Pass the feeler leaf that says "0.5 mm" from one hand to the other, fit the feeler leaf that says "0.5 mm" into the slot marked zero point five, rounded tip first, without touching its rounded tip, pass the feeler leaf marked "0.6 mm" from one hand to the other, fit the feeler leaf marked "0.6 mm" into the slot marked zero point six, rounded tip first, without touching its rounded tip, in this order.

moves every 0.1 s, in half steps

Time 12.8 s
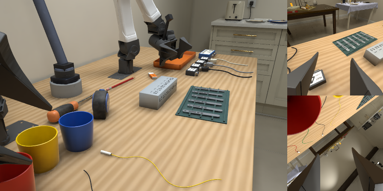C522 R465541316589543516507452588075 L539545479558528423419527449075

hold
R502498505496496503500 L501486498503502499500
R505496512490490506500 L499462497504504497500
R507494520483484511500 L501458489512510495500
R510492526476478514500 L501474478520518493500
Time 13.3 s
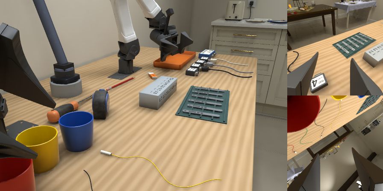C522 R466541318585548519503459591075 L540539477555530423417531453075

R510490531472474517500 L501492469529526489500
R511490534470472517500 L504498468532528488500
R510490535470472517500 L504502468534530489500
R511490534470470517500 L504504468533530491500
R511490534470472517500 L504506468533530491500
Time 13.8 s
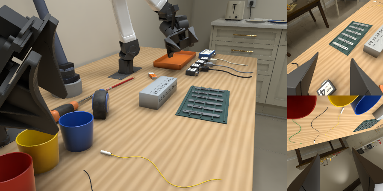C522 R469538326573565524485481597075 L541538470542546421414548482075

R512492532469472515500 L506504469532528488500
R511492534468474512500 L504504468532530488500
R510494535465474510492 L501504469533530491500
R512494536464474507500 L499504470534530489500
R514496537463474505483 L500504470534528489500
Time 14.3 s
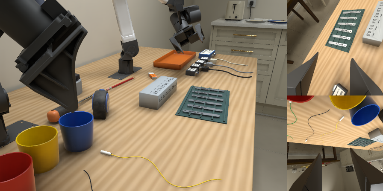C522 R472537334562576519465505593059 L543539463530562427419557515075

R514496537463476500500 L500506470532530488500
R515496538463476497491 L502506471532530488500
R516496537462478495500 L502508471532530488500
R518498537463478493492 L503510470532530488491
R520500538464478491500 L503512470531532485500
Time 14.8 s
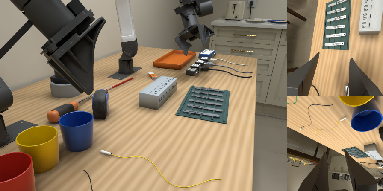C522 R475536343561579507449533579041 L545540456522576439433557547066

R520500538463478489491 L502514471531532485485
R518500537463478489500 L499518472531532485500
R519502536463478489492 L499520472529532484491
R521502537462480490500 L500524475528534486500
R520500538462480490500 L500526475528534486491
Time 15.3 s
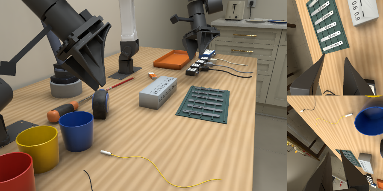C522 R480536352567574496440558555024 L547544449520585452455551573038

R519496540463478489500 L502528476528534483500
R521496541463478489500 L503528474526534482490
R521496541462478490500 L504528472527534481500
R519498540462478490500 L505526471525534480500
R519498540462478490500 L506526469525534480500
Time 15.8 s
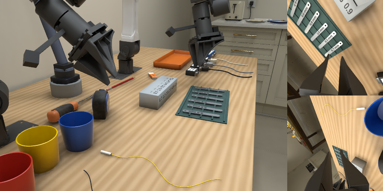C522 R484536362575565487438575524024 L548551442523591465484539591028

R519500540462478490500 L508528470524532481500
R519498540465478490500 L508526473524532481500
R516498537468480491500 L508526473525532480500
R513498530473484492500 L509526471525532480500
R509498521478488495500 L511526472525532480500
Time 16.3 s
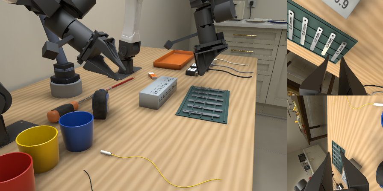C522 R488536370581556484442582494024 L550557435530593477513520597028

R506498515486490497500 L511524472524532481500
R504500509490494497500 L510522474523530483500
R504500505 L507518479519524486500
L504514484513518489500
L504510489508512493500
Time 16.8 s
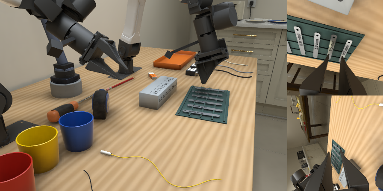C522 R489536371582554483444582488024 L551561430537592484534503594028

L505506491506508494500
L503504495
hold
L501500498502502501500
hold
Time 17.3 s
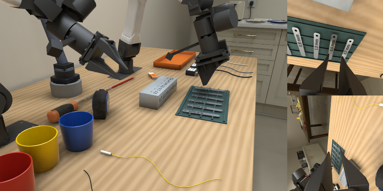C522 R489536371582554483444582488024 L552562429538591485536500593028

L500500500
hold
L498512495498500499500
L496526486496500500500
L497536485493500501500
L499534490
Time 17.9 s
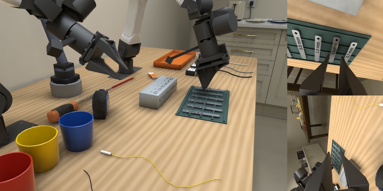C522 R489536371582554483444582488024 L551566428538591483536502593028

L498528495
L499520497500498500500
L499514497
hold
hold
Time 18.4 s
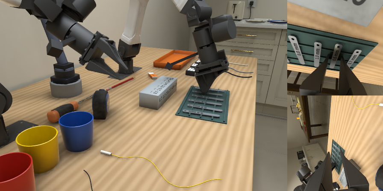C522 R489536371582554483444582488024 L551570427538591483536503593027

L501504498500500500472
hold
hold
hold
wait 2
L500486500
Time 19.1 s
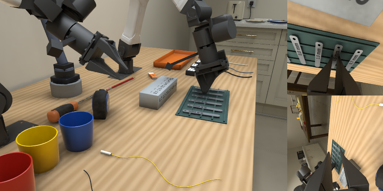C522 R489536371582554483444582488024 L551569426538591482536504593012

L497466498499500502500
L484446487498502508500
R503498504 L470438472496504516500
R512502523 L451448457493504526500
R525504546498500499500 L436462446490506534500
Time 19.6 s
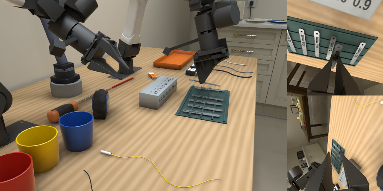C522 R490536374582554483444582487024 L545558421526594478537511592012

R540510572 L427474441490506538500
R551512590498500499500 L424478439490506538500
R557516600498500499500 L426478440490506538500
R557518603 L428478440490506538500
R551518597498500499500 L434480445492506535500
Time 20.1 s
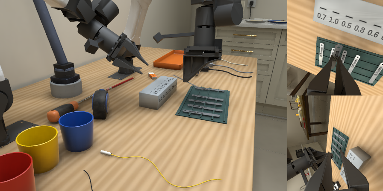C522 R502539395583553483444582486024 L528553406496595469536530588012

R545518587497500498500 L442482452494506531500
R537514566 L457484462496504523500
R527510547 L470486472496502516500
R519506531 L480490482497502510500
R513504521 L487494490498502508500
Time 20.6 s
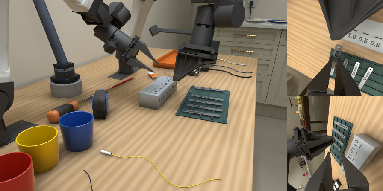C522 R509542408583553482445582485024 L520550399481592466534538586012

L494498494
L495498497
hold
hold
R513508493501500498500
R526516487
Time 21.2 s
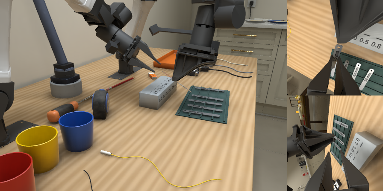C522 R510542408583552482445582485024 L519550399480592466533539586012

R532520483502498497500
R533520482
R529518484
R523514488
R517510491
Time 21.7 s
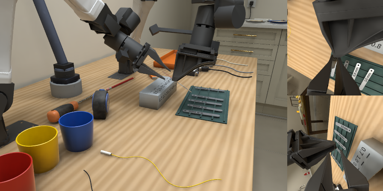C522 R517546404584551483447583486024 L519550399480592466533539586012

R510508494
R506506497
hold
hold
R500502500500500500476
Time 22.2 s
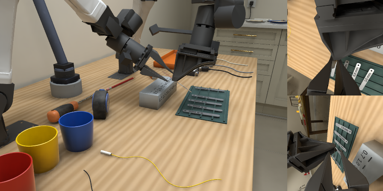C522 R519547404584551483447583486024 L519550399480592466533539586012

hold
hold
hold
hold
hold
L498500499502500501516
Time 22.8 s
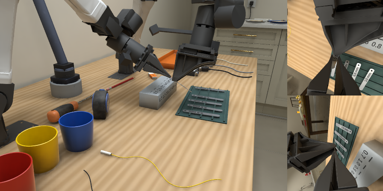C522 R519547404585551483447584487000 L519550399480592466534539586012

hold
hold
hold
L507490504
L519474511500500500500
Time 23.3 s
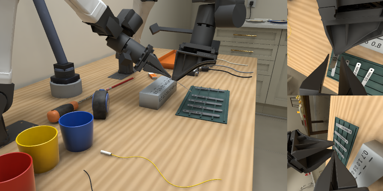C522 R519547404585551483447584487000 L520548399480592467533538586028

R498500503502500505500 L534470530
R494496510506502510500 L549486559501500498500
R493490517513504518500 L555506583
R489486519520506525500 L555520595501500498500
R487484523525508530500 L555528599501500498500
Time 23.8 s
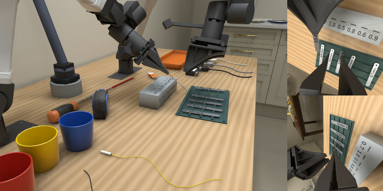C522 R517545407577562486437577496000 L532548415481593468534537586028

R486484524526510531500 L553530603
R487482523525510532500 L548526595501500498500
R488484521525510532500 L541520582501500498500
R488484521525510532500 L535516565
R490486522526510531500 L526512549
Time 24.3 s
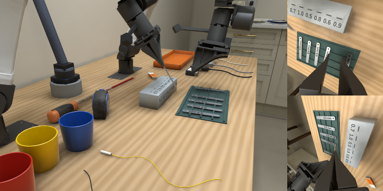C522 R515541412558581497420558516000 L542554435482593469534536587028

R491486520525510530500 L517508535499500497500
R492488518525510532500 L512504523
R491490516525508532500 L507502513
R491490516525508532500 L503502506
R493492517526510531500
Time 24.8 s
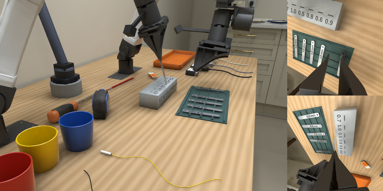C522 R513538416538592510411534530000 L544554439483593468534536587028

R496494516526510531500 L500500500
R495496513523510529500
R496498511520508525500
R496500507516506520500
R496504507512504516500
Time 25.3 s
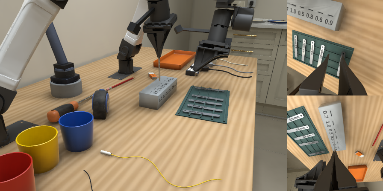C522 R512537419519595525409508540000 L544554439483593468534536587028

R498508503
R499512502
R499512502502500501500
hold
hold
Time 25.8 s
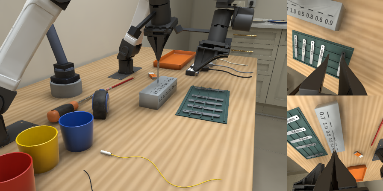C522 R512540420516595527409504541000 L544554439483593468534536587028

hold
R503502502500498500500
R504508500
R503512502
R502514501500498500500
R501514498502500501500
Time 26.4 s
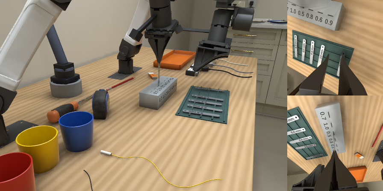C522 R513541420516595527408504540000 L544554439483593468534536587028

R501512498
hold
R500502500
hold
hold
R502512501
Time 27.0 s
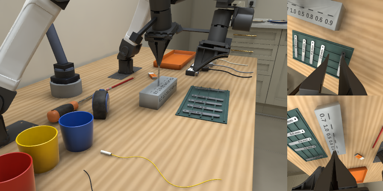C522 R513543419515595527408503540000 L544554439483593468534536587028

R502524501
R500536500
R500536500
R500532500
R502524501
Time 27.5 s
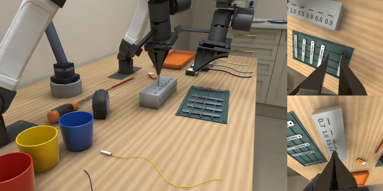C522 R513550419515595528408503540000 L544554439483593468534536587028

R502514501
hold
hold
R500504500500500500524
hold
R502502501
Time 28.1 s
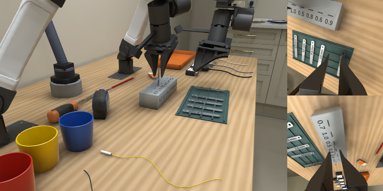C522 R512552419515595527408503540024 L544554439483593468534536587028

hold
hold
hold
R500474496
R494446490499500497500
R487432479495496488500
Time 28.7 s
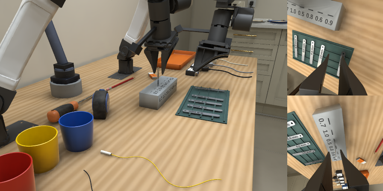C522 R512549419515595527408503540024 L544554439483593468534536587028

R481432469489494478500 L502498497501500498500
R478446465485490469500 L505496475502500492500
R478464470484488463500 L510490449503498481500
R480476470483486461500 L515486419507496472500
R480480470483488461500 L519482401508496465500
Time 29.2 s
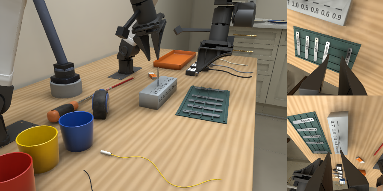C522 R508537412536591519410529531024 L545553430492595470537530588028

R480482470482488463500 L518482389508496461500
R479484472482488463500 L513486386508496461500
R477488471480486462500 L504500390508496461500
R478490470481486460500 L492514399508496461500
R478494470481486460500 L475534426506496469500
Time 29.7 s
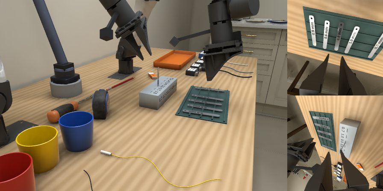C522 R502534405562578512421560516024 L548552405524594477541512591028

R479498472482488463500 L461546455504496477500
R477502471482488463500 L462548479503498486500
R477502471482488463500 L470536488503500490500
R478502474484488463500 L481522494501500494500
R479500477486490467500 L487514495
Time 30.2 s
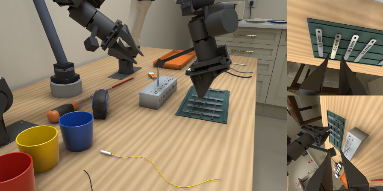C522 R497534399581558509442582499024 L540561399535591480541504591028

R485500482489492475500
R489500487492494482500 L498502499
R493500492493496487500
R497500494
R497500496497498496500
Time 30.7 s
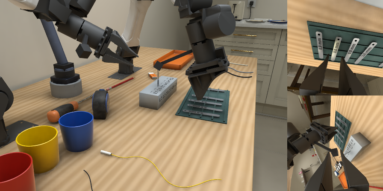C522 R495534396588546510454589491024 L539562398536591480541504591028

hold
hold
hold
L501516498
L500532500497498501500
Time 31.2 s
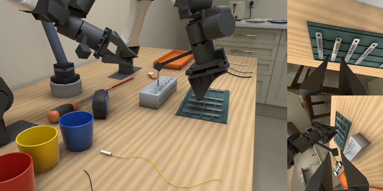C522 R494534396588546510455589490024 L539563398536591480540505591028

L500538500
L500532500
L503524499
L501516498
hold
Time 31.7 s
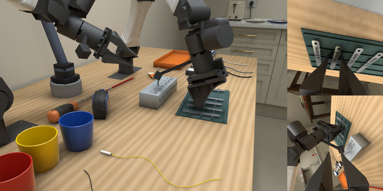C522 R494534396588546510455589490024 L539569398536591479540505591028

L500504500
L500502500500500500472
hold
hold
hold
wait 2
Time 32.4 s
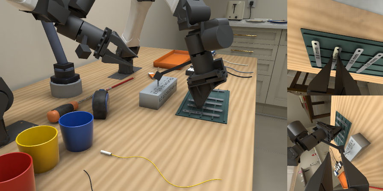C522 R494534396588546510455589490024 L540569398536591479540505591012

L497486501
L495466502
L481442501500500509500
L462430502497498519500
L441438504495498529500
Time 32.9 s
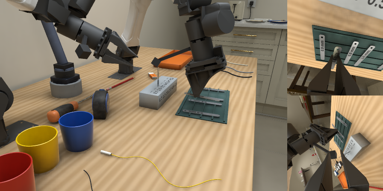C522 R494534396588546510455589490024 L535559399529593478539509592012

R503500504 L424454508496498537500
R510510519 L415462508497498539500
R519520536 L415464505495498538500
R525528550 L425468504495498534500
R525530553 L435474505495498529500
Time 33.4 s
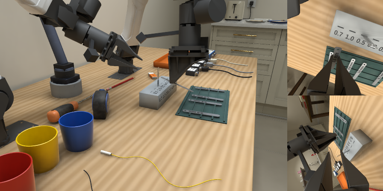C522 R498538403588546510455589490024 L517551400501597475533523591012

R522526547 L451482505498498524500
R517518532 L464488503497500517500
R512512523 L476492503499500511500
R507508516 L482494504499500506500
R503504511 L490496501500500504500
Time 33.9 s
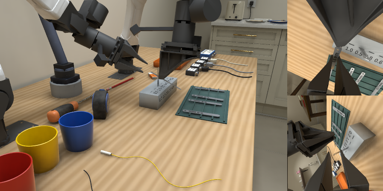C522 R501542409588546510455589490024 L510548401491596474530528591012

hold
R501498503503502499500
hold
hold
R517508494
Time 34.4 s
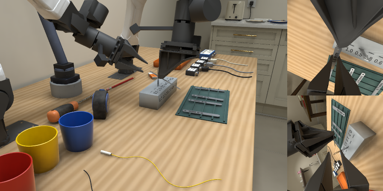C522 R501542409588546510455589491024 L510548401490596473530528591012

R533516486504502497500
R536520485
R533516486
R524512490
R516508493
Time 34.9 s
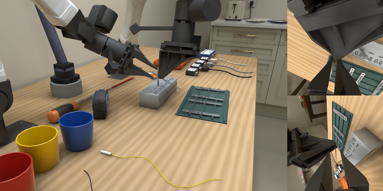C522 R508545406589544510456590493024 L510548401490596473530528591012

hold
hold
R502502501
R502502501500500500476
hold
